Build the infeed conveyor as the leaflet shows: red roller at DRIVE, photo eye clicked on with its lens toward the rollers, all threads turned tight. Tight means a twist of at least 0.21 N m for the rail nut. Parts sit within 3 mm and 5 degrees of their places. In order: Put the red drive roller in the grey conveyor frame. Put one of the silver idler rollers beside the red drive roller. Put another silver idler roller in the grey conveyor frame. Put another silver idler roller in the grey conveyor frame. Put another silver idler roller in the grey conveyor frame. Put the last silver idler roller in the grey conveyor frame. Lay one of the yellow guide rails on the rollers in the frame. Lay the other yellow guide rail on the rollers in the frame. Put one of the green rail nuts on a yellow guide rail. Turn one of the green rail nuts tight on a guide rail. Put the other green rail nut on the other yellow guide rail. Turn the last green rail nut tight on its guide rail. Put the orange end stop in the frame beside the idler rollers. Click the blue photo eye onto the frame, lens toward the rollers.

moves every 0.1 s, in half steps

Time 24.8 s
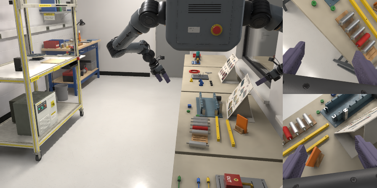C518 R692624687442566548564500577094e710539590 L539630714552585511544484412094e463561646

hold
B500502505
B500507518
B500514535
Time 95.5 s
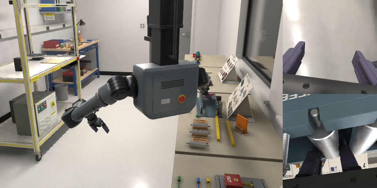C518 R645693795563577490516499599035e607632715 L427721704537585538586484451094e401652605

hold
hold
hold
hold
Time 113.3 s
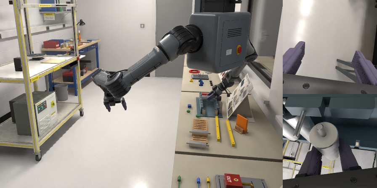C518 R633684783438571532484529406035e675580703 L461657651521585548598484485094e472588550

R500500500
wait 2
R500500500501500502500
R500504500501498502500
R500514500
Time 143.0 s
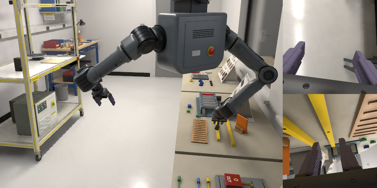C518 R626690672516568572402500521036e668592613 L442657674531585543592484465094e431588572

hold
hold
hold
hold
R495504481500500503500
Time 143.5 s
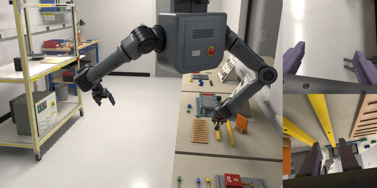C518 R626690672516568572402501522036e667593612 L442657674531585543592484465094e431588572

R493512467
R498528483
R505538516e486522515
R508538532
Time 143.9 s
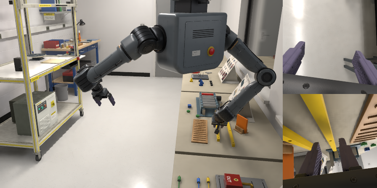C518 R625695670516567572402499522036e665595612 L442657674531585543592484465094e431588572

R508532529
R505524519
R503518515
hold
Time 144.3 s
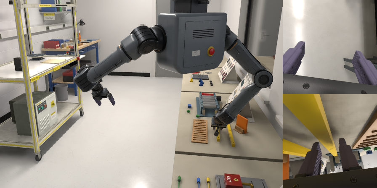C518 R626701674516567572402499522036e663598614 L442657674531585543592484465094e431588572

hold
hold
R500500500500502500464
hold
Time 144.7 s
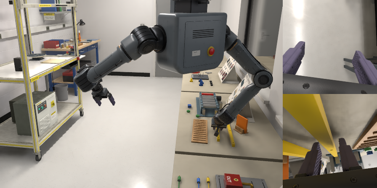C518 R627701675516568572403499522036e663598614 L442657674531585543592484465094e431588572

hold
hold
hold
hold
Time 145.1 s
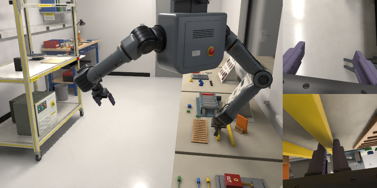C518 R627701675516568572403499523016e662598614 L442657674531585543592484465094e431588572

hold
hold
R499480502
R499456504
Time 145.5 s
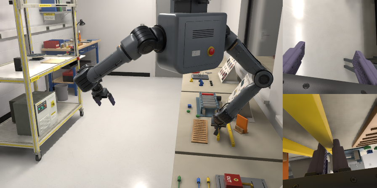C518 R626698675516568572403499523015e663598614 L441657674531585543592484465094e431588572

R505436514
R506424525500498500500e540460524
R509416537e544454534
R512414553501498498500e544452542
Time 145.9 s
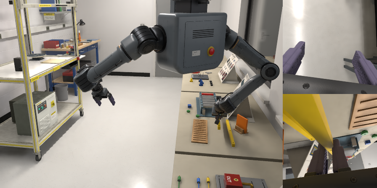C518 R628681681516568571402499522015e672589619 L442657674531585543592484465094e431588572

R516426568501498498500
R517444582
R520466594
R523486601500498500500
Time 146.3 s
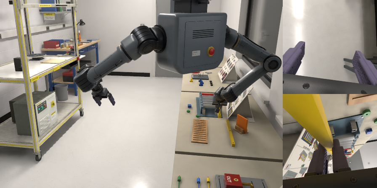C518 R632671700515568572402500521015e679579632 L442657674531585543592484465094e431588572

R523496604
R524498602500498500500
R523500601e502474562
R523500601500498500500e498480554
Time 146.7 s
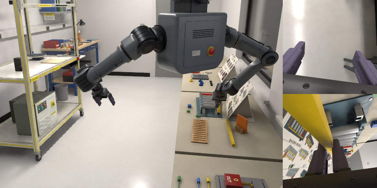C518 R637671723514568572402500520015e681573647 L442657674531585543592484465094e431588572

R523498604e496490545
R523498601500498500500e492500537
R523498601e487508533
R521498603500498500500e483514535
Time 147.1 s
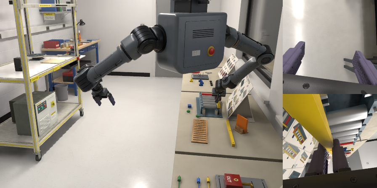C518 R642671746514568572402500518015e679573655 L441657674531585543592484465094e431588572

R523500601500498500500
R523498601
R523498601500498500500
R523498601
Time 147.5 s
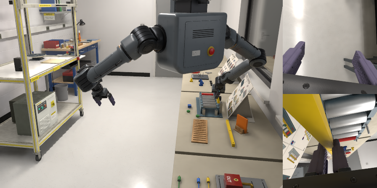C518 R647671769512568572401500517015e673579663 L442657674531585543592484465094e431588572

R522500598
R520502592
R516508574500498500500
R512516553
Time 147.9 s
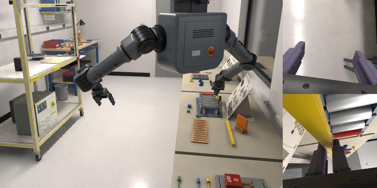C518 R651673787512568572401500516015e664586672 L442657674531585543592484465094e431588572

R506522528
R501522508501500498500
R500512500
hold
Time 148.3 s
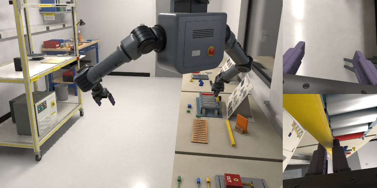C518 R651676789512568573401500516015e659590675 L442657674531585543592484465094e431588572

hold
R500500500
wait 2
R504500501500502500500
R504504501
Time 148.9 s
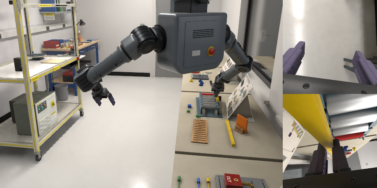C518 R651676789512568572401500517015e658590675 L442657674531585543592484465094e431588572

R503508500
R500510500
R501514498
R500518497
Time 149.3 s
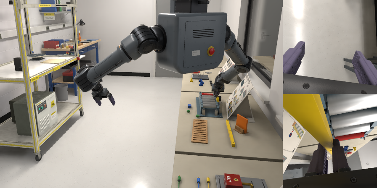C518 R652677790512567573401500517015e658591675 L442657674531585543592484465094e431588572

R500500497
hold
hold
R500500500
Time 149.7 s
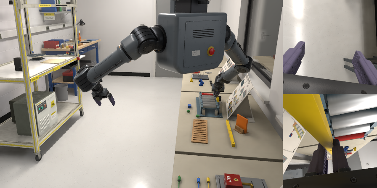C518 R652677790513568572401500517015e658591675 L442657674531585543592484465094e431588572

hold
hold
R500496497
R498492499
R502492501
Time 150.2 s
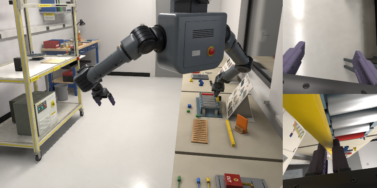C518 R652676789513568572401500517015e659590674 L442657674531585543592484465094e431588572

hold
R500498500
hold
hold
R500500503
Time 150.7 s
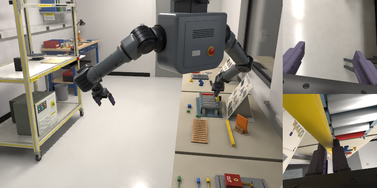C518 R652676789513568572401500517015e659590674 L442657674531585543592484465094e431588572

R500502503
R499506502
R498510499
R500512500
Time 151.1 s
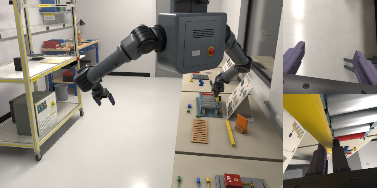C518 R652677790513568572401500517015e658591675 L442657674531585543592484465094e431588572

R500512500
R500518497
R498500496
hold
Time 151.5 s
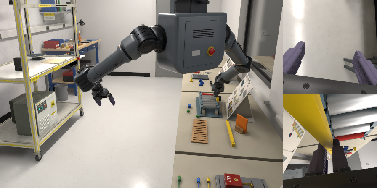C518 R652677790513568572401500517015e658591675 L442657674531585543592484465094e431588573

R500500500500500500500
hold
R500500500
hold
R500498497
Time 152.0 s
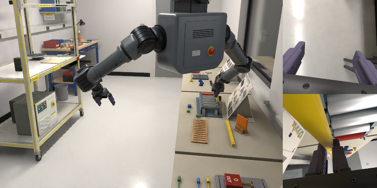C518 R652677790513568572401500517015e658591675 L442657674531585543592484465094e431588572

R500494497
R500492500
hold
hold
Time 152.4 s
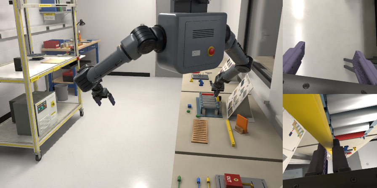C518 R652676790513568572401500517015e658590674 L442657674531585543592484465094e431588572

R500498500
hold
R502500501
hold
R502504501501498498500
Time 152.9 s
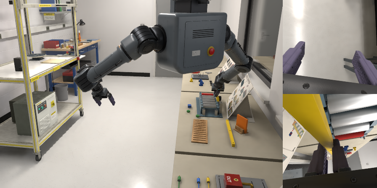C518 R652676790513568573401501517015e658590674 L442657674531585543592484465094e431588572

R500508500
R500510500500500500500
R500510500
R500514497
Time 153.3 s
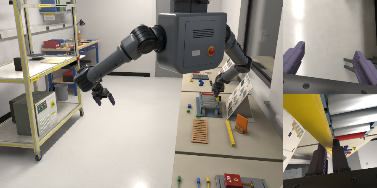C518 R652677790512567573401501516015e657591675 L442657674531585543592484465094e431588572

R500500497500500500500
hold
hold
hold
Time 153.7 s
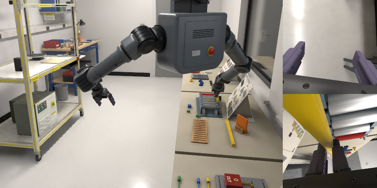C518 R652677790512567573401501516015e658591675 L442657674531585543592484465094e431588572

hold
hold
R498496499498500499500
R498492499
R502492501
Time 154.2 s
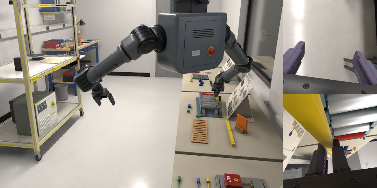C518 R652676790513568572401501516015e658591675 L442657674531585543592484465094e431588572

hold
R500498500
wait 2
R500500500
R500502500502500501500
R500506500
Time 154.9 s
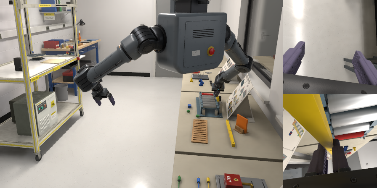C518 R652676790512568573401501516015e658590674 L442657674531585543592484465094e431588572

R500510500
R500510500
R498512499
R500516497
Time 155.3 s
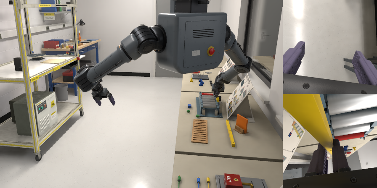C518 R652677790512567573401500516015e657591675 L442657674531585543592484465094e431588572

R500500497
hold
hold
hold
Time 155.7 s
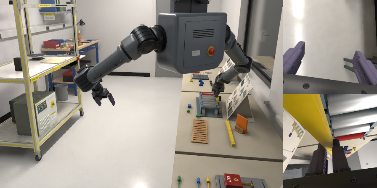C518 R652677790512568573401501516015e658591674 L442657674531585543592484465094e431588572

hold
hold
R498496499
R498492499
R500492500
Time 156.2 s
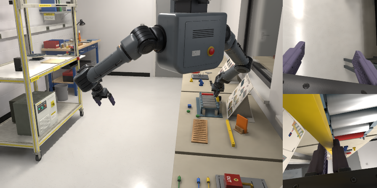C518 R652676790512568573401501516015e658591674 L442657674531585543592484465094e431588572

hold
hold
hold
R498498483
R495496468
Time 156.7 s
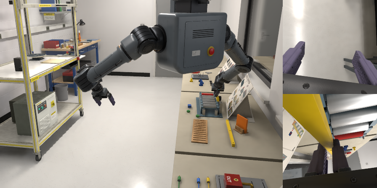C518 R651676788512568573401501516015e660590673 L441657674531585543592484465094e431588572

R495498464
R495498474
R497498488
hold
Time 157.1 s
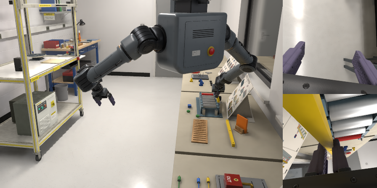C518 R650675782512568573401501516015e664589669 L442657674531585543592484465094e431588573

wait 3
R501500498
R501502498498502499500
R501504498
R498508499
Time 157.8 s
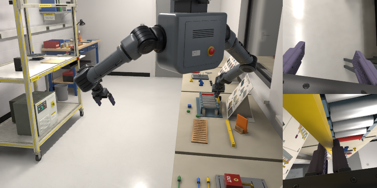C518 R651676782513568572401501517015e663589669 L442657674531585543592484465094e431588572

R500510500
R500510500
R500510500
R500510500
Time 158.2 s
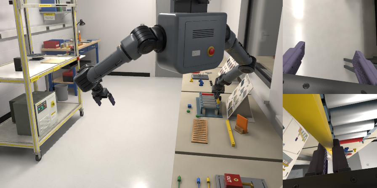C518 R650678782513568572401501517015e662590669 L442657674531585543592484465094e431588572

R502510501
R502510501
R500510500
R500510497
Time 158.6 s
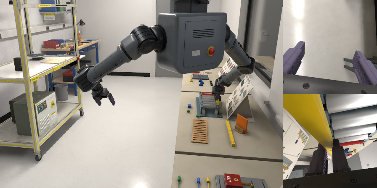C518 R651681782513568572401501517015e660592670 L442657674531585543592484465094e431588572

R501510498
R500510500
R500510500
R500512500
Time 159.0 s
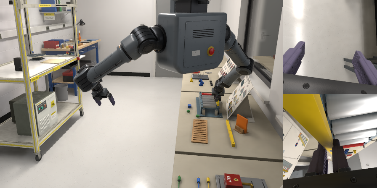C518 R651683782513568572401501517015e659593670 L441657674531585543592484465094e431588572

R502512501
R502510501
R501508498
hold
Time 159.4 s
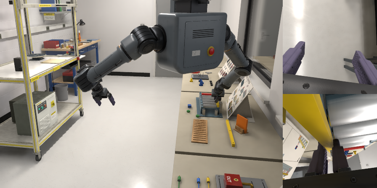C518 R651685782513568572401501517015e657595670 L442657674531585543592484465094e431588572

hold
hold
R500502500498500499510
hold
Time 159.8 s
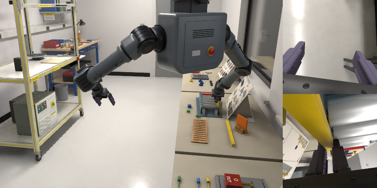C518 R651685782513568572401501516015e657595670 L442657674531585543592484465094e431588573

hold
R501502498
hold
hold
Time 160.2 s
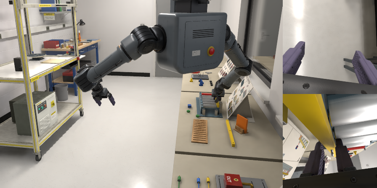C518 R651685782513568572401502517025e657595670 L442657674531585543592484465094e431588573

R498494499500500500500
R498478496
R499460494
R499448494e538462494
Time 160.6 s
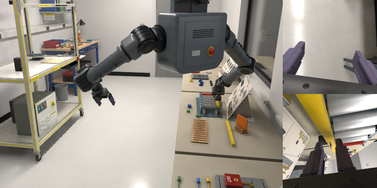C518 R651681781513568572401502517025e661592669 L442657674531585543592484465094e431588572

R498446496
R500450497
R500460497
R498474499
